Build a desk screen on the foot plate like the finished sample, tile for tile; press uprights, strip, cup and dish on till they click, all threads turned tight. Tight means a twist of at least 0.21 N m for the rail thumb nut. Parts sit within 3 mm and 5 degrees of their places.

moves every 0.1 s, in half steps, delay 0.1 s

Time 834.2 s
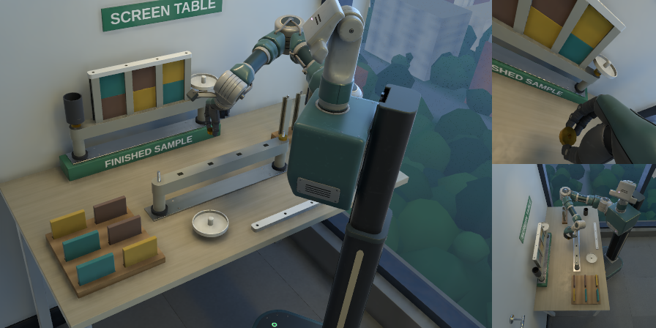C536 R492721601500600500470500595020t515527625i524564625m506561625r490543556l478542551e548659644

R432492408499466501500e417484451
R432492408500466500500
R432492408501468501500
R432494405499468501500
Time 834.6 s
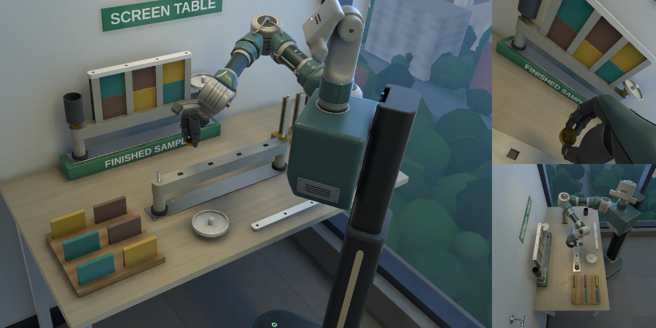C536 R477719582500600500448500585020t515527625i524564625m506561625r490543556l478542551e529655634

R432492405499468501500
R437492415499468501500
R446496426500468503500
R461508445500474503500
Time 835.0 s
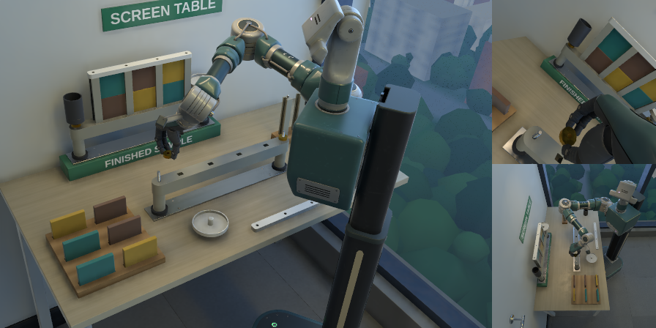C536 R463718564500600500430500571020t515527625i524564625m506561625r490543556l478542551e515655621

R476524464499482501500
R488528481499488501500
hold
hold
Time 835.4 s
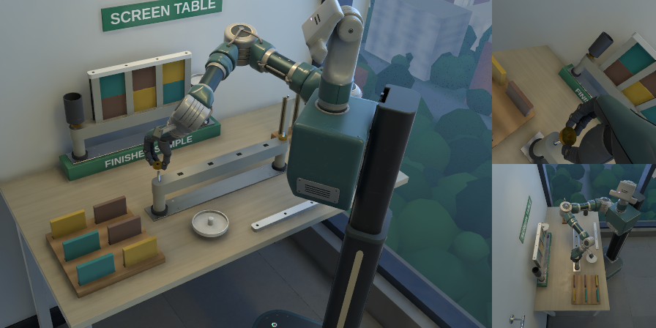C536 R458722557499600499421500562020t515527625i524564625m506561625r490543556l478542551e510657616

hold
R501500499
hold
R501504499t503513496i498490497
hold
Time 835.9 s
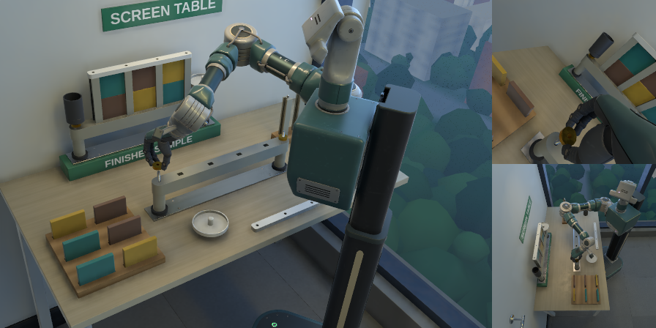C536 R458722557499600499421500561020t515527625i524564625m506561625r490543556l478542551e510657616

hold
Rt501509498i498493498m501499500
hold
hold
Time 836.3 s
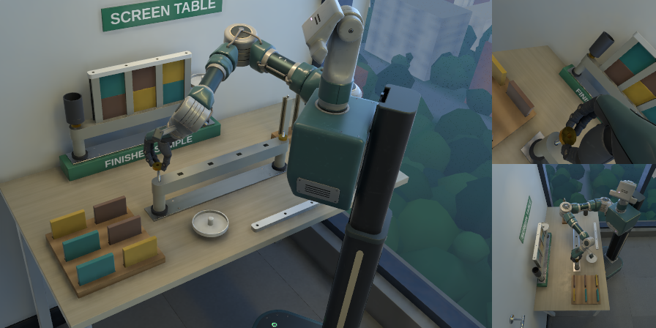C536 R458723557499600499421500562020t516527624i524564625m506560625r490543556l478542551e510658616

R501504499t501510498
R501508501
R501510501
R501506501
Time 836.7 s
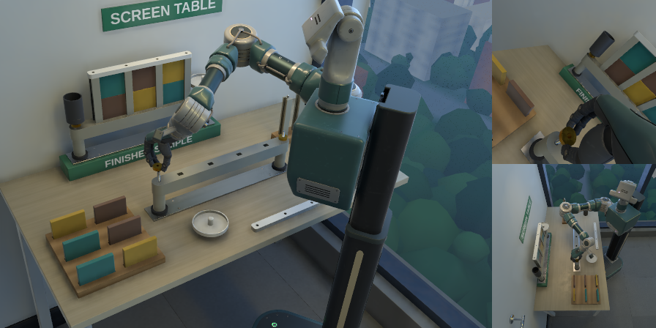C536 R458724558499600499421500562021t515526624i523564625m507561625r490543556l478542551e511658617

R501506499
R501506496
R501510496
R500510497
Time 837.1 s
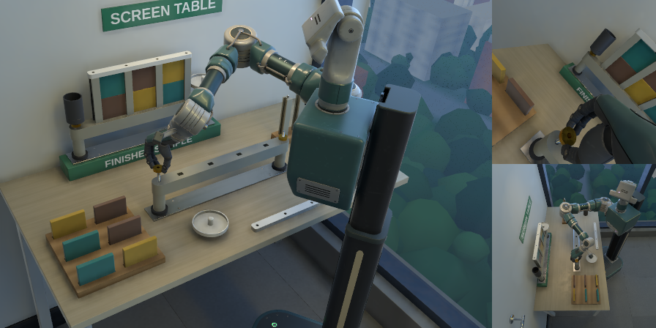C536 R458726558499600499421500562021t515526624i523564625m507561625r490543556l478542551e510659617

R501512499
R501516499t501511498m499498499
R501498499t501513497i499491498m499497499
hold
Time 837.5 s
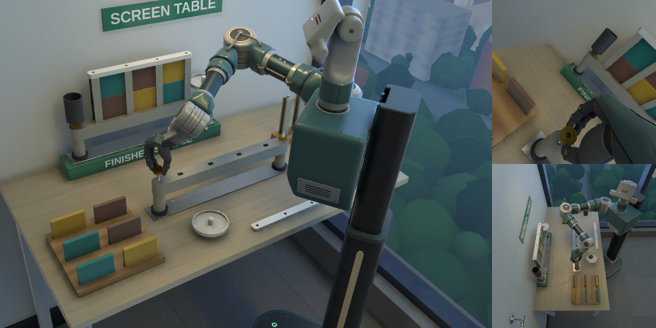C536 R458727558499600499421499561021t515526624i523564625m507561625r490543556l478542551e510660617

Rm500497498
Ri499491497
hold
hold
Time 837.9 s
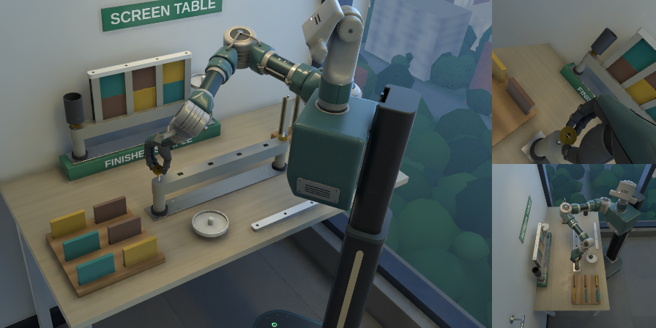C536 R458726558499600499421500562020t515527624i523564626m506561625r490543556l478542551e510660617

R501500499499500501500t501509498i499493498m500499500
R503504500496500504500
R504508501492500506500
R504510501490500507500m500498499
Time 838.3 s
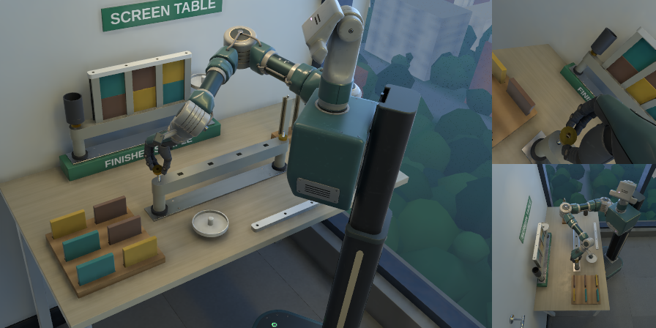C536 R458727558498600499421500562021t515527624i524564626m506561625r490543556l478542551e511660617

R503512500488500508500
R503512500489500509500
R503512500489500509500
R504512498490500507500
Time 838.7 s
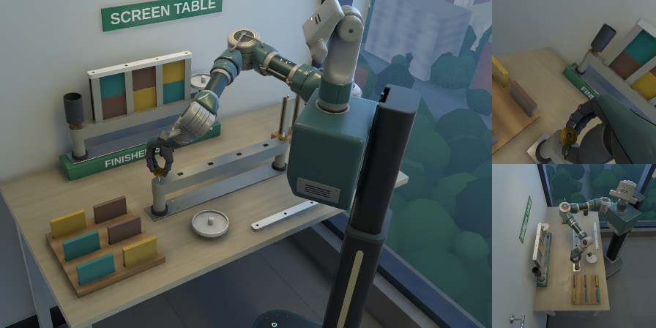C536 R458729559492599490421500562021t514527624i524564626m506561625r490543556l478542551e514663622

R503512500490500507500
R503512500489500509500
R503512500489500509500
R503510500489500509500
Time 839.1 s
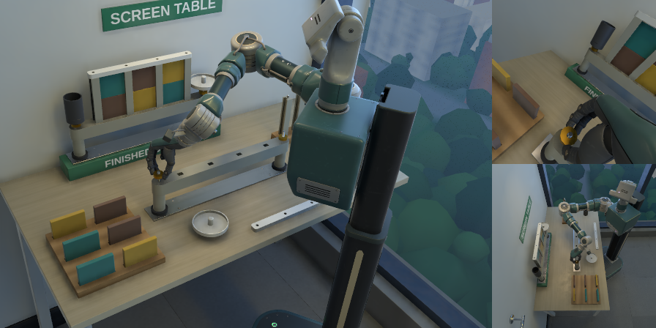C536 R458732559486597483421500561021t514527624i524564626m506561625r490543556l478542551e517667625

R503508500492500506500
Rt503509498
hold
hold
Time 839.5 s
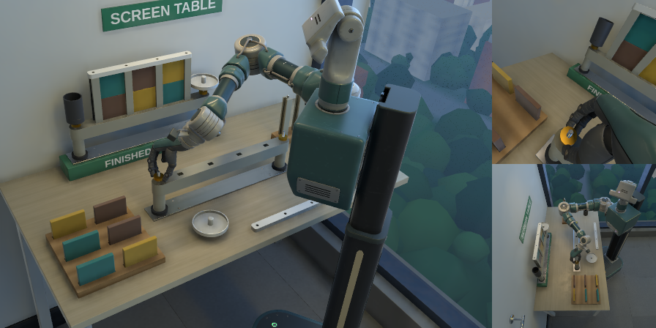C536 R458734559482596477421500561021t515527624i524564626m506561625r490543556l478542551e520670628

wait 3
R500498497
hold
hold
R500498494508500494500t501508498i499494498
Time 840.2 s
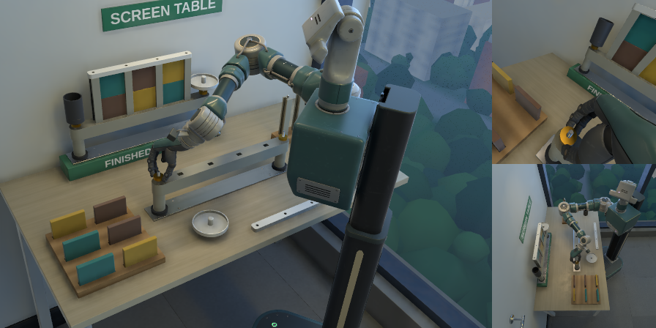C536 R458734559482596477421500561021t515527624i524564626m506561625r490543556l478542551e520670628

R497496492518500487500t500503500i500498500m500499500
R495496487522500485500t500499500i500501500m500501500
R494498489522500485500i500501500
R494498489523500483500t501498500i500502500m500502500
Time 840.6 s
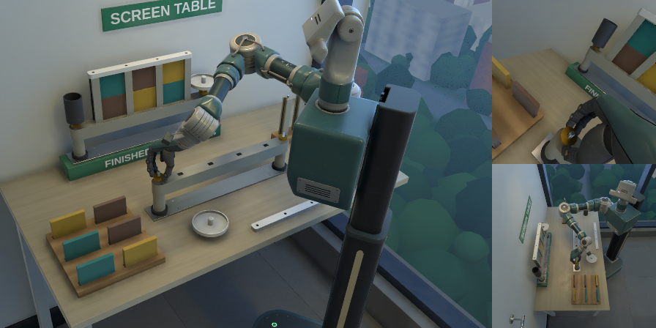C536 R458733558488598485421500562022t514526625i524564626m506562625r490543556l478542551e515667623

R494498486522500485500t501498500i500503500m500502500
R488498481514500491500t501495500i500506500m500506500r500499501l500500501
R483500477m500508500r500498504l500499503
R485500470t500499500m500508500l501497504
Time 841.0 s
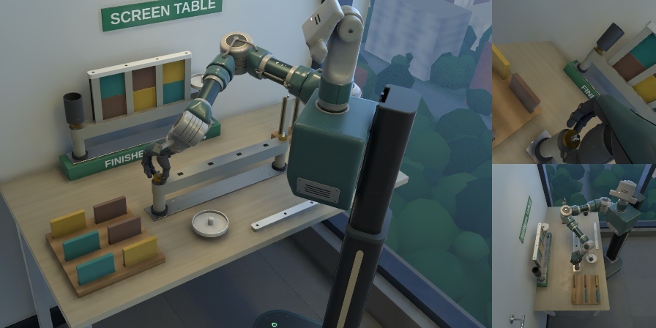C536 R456733556499600500421499562029t515522625i524568626m506566626r490543556l478542551e508664614

R496500466t500502500m500503500r500499507l500499504
R528498482r500499505l501499502
R557498512r500500504l501500502
R557498550r500500502l501500502
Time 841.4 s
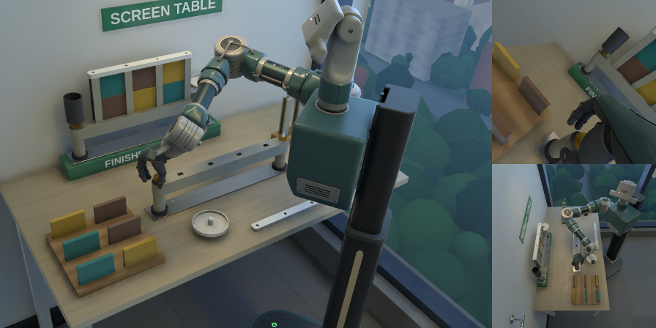C536 R456733551499600501421499562035t515522625i524571626m506572626r490541563l478540555e505664610

R540502572m498490498r500500502l500500502
R491504551i498493499m499487497l500500502
R438502508i498492499m500497499l500500502
R439502452i500498500r500500501
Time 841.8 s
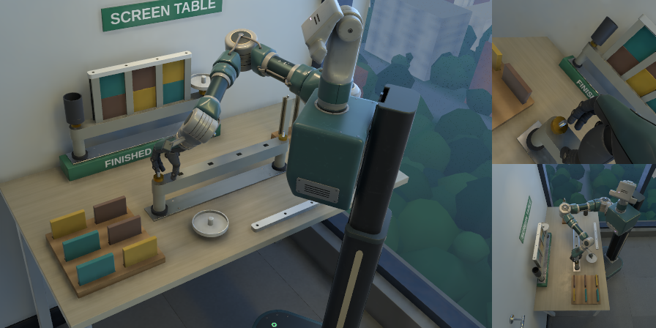C536 R462733562499600500421499562034t515522625i524572626m506570625r490540565l479539558e512663620

R478502417m500502501l500500501
R523500442t508507500i500501500
R558498496
R562496551t500501500
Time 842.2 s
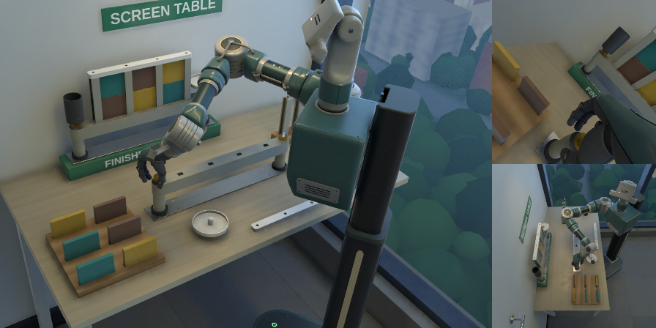C536 R455733551500600500421499561034t514521625i524570626m506570625r490540566l478539559e505664610

R541502576m498492498
R491504554m498487497
R438500508i498492499m500497499
R437500450i500498500
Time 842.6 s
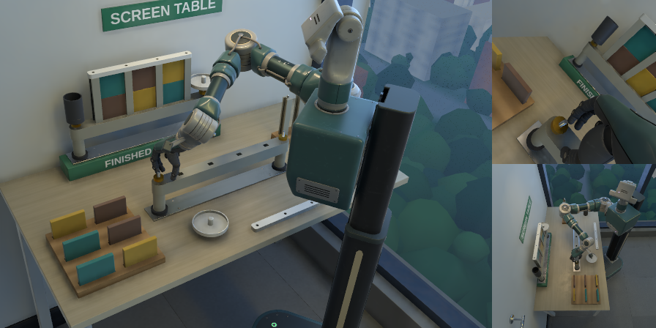C536 R462733562499600500421499562034t515523625i524572626m506571625r490540566l478539559e512663620

R478502417
R523500442t509507500i501501500m500501500
R559498498
R562496551t501501500
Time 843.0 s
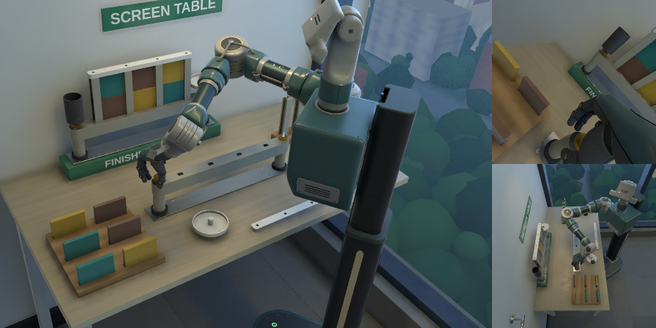C536 R455733552500600500421499561034t514521625i524570626m506570625r490540566l478539559e505664610

R541502576
R491504554m498487498
R439500507i497492499m499497500
R438500449i499498500
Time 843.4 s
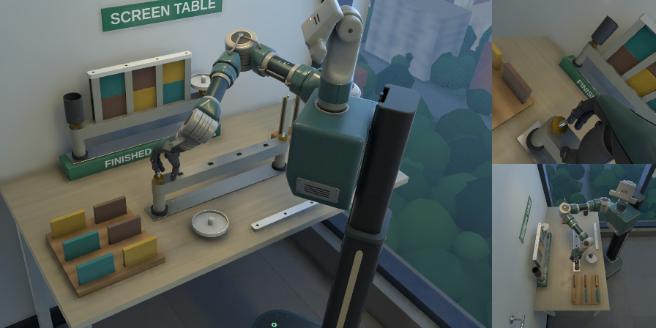C536 R463733561499600500421499561035t515523625i525574626m506572625r490540566l478539559e512663620

R478502417m500501500
R523500442t508507500
R559498498t502503499i500501500
R560496553
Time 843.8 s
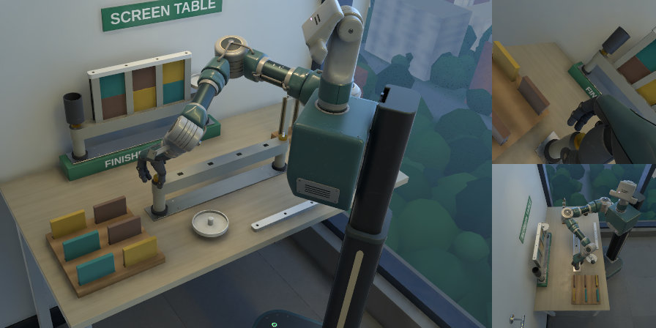C536 R456734551500600501421499561033t515522625i523570626m506570625r490540566l478539559e505664610

R541502576t500499500
R492504553i498495499m498487497
R439500507i499493499m500497499
R437500450i500498500m501500500
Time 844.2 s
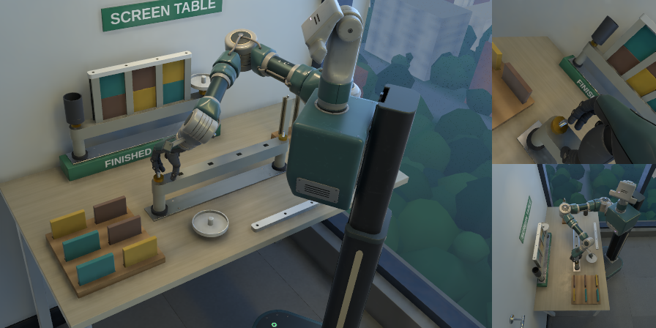C536 R462733562499600500421499562034t515523624i524572626m506571625r490540566l478539559e512663620

R477502419m500502501
R525500444t508507500
R559500498t502503500
R562498551
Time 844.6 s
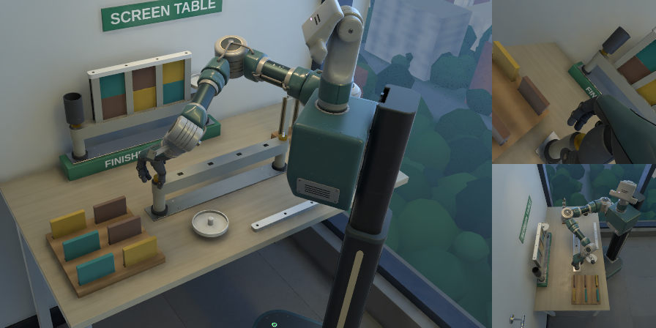C536 R456734551500600501421499561034t515522625i524570626m506571625r490540566l478539559e505664610

R541500576m498491498
R491502554m499487497
R440500515i498492499m500497499
R439500493i500499500
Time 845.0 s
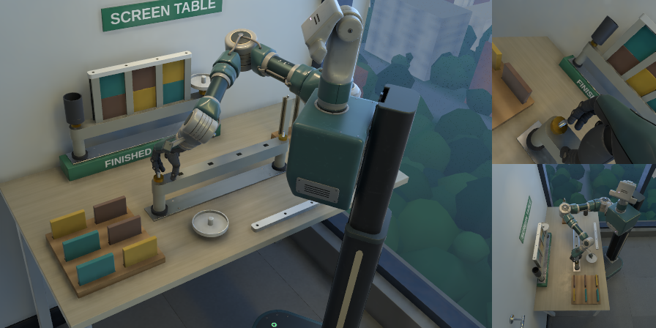C536 R463733561499600500421499561035t516523625i524573626m506572626r490540566l478539559e512663620

hold
R491500498t508507500
Rt511510500
R495500490t512512499m500501500
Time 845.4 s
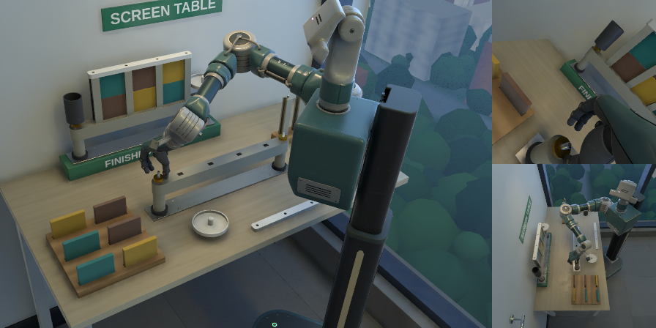C536 R455733562500600500421500561040t507515625i524570626m506570625r490540566l478539559e510663617

R495500452t514514499
R494500418t515515499
R493500431t516516498
R502500472t502503499
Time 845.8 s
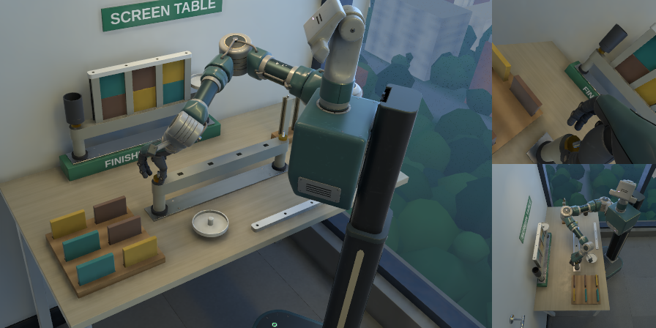C536 R454733554499600500421499561032t517524624i524571626m506571625r490540566l478539559e506664611

Rt495495501
hold
Rt495495501
hold
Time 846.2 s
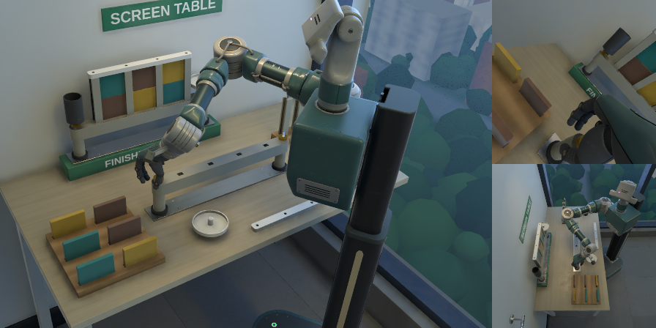C536 R454733551499600500421499562031t517525624i524571626m506571625r490540566l478539559e504664608

R517500502t499499500
R549500512
R562500536
R554500566
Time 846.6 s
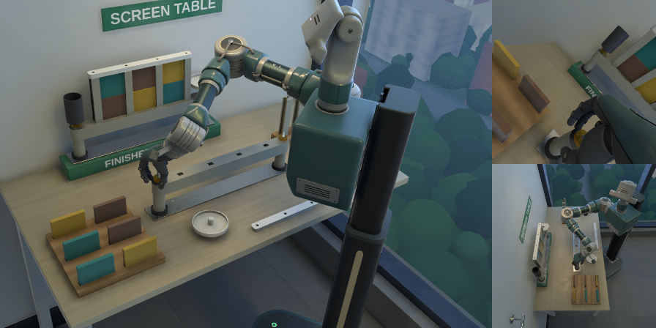C536 R457733551499600500421499561035t515523624i524571626m507575626r490540566l478539559e506664611

R517502564m498487498
R460502531i497491499
R431500477m500499500
R454502425
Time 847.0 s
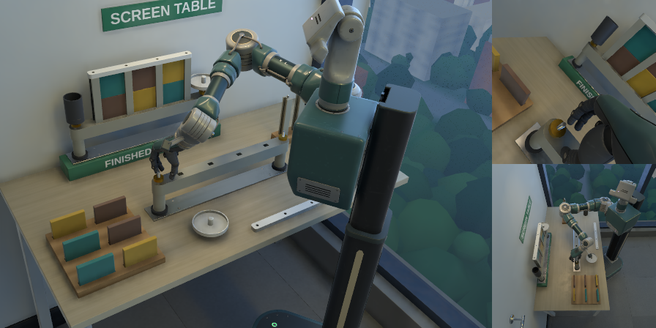C536 R460733563499600500421499562033t515523624i524571626m506570625r490540566l478539559e512663619

R500500424i500501500
R544500467t505506500i500501500
R563498526t501502500
R555498570
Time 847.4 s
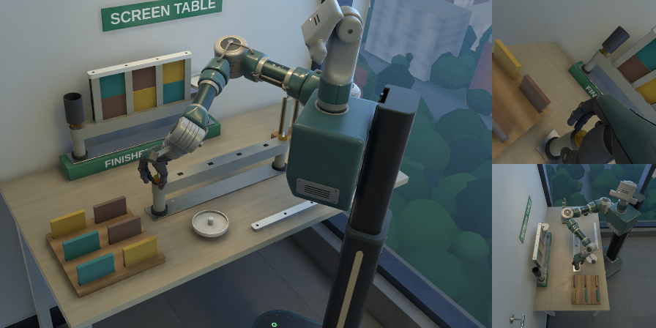C536 R457734551499600501421499561035t515522625i523571626m507573626r490540566l478539559e505664610

R518502569t500499500m497487498
R462502533i498491499
R431500477m500499500
R453502427i500499500
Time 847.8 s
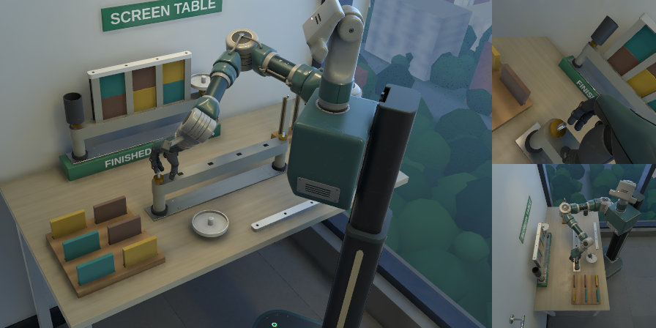C536 R460733563499600500421499562033t515523625i523572626m506570625r490540566l478539559e512663619

R501498425t506504500
R545500468t505506500m500501500
R563498526t501502500
R554500569
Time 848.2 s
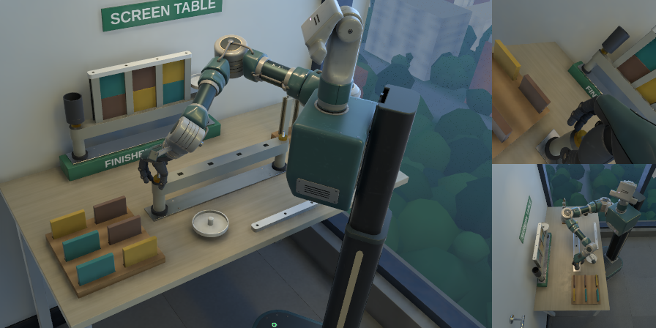C536 R457734551499600501421499561035t515522625i523571626m507573626r490540566l478539559e506664610

R518502569m498487498
R462502533i498491499
R433498479m500499500
R454502425i500500499
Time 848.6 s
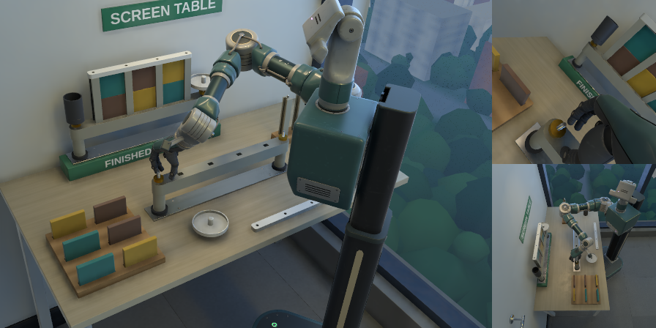C536 R460733563499600500421499562033t515523625i524571626m506570625r490540566l478539559e512663619

R500500424i500501500
R545500468t505505499
R565498527t501501500
R555498570
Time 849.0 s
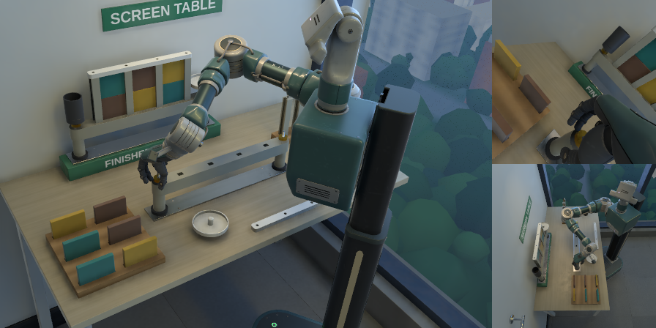C536 R457734551499600501421499561035t515523625i524571625m507573626r490540566l478539559e505664610

R518502569m497487497
R463506537i497492499m499491498
R432500489i499496499m500498499
R454500455i500499500m500501500
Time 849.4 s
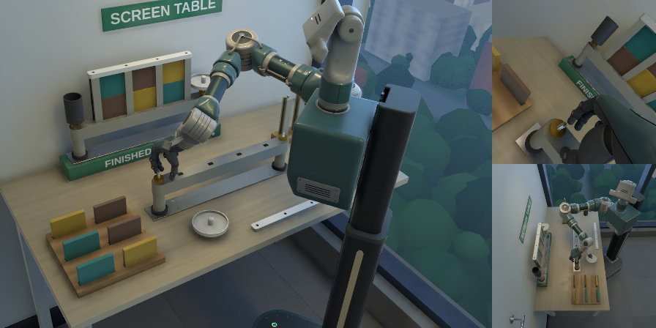C536 R462733562499600500421499561034t515522625i524572626m506571625r490540566l478539559e512663619

R491498456
R512498484t511509499
R523500508t505507499
Rt501502500
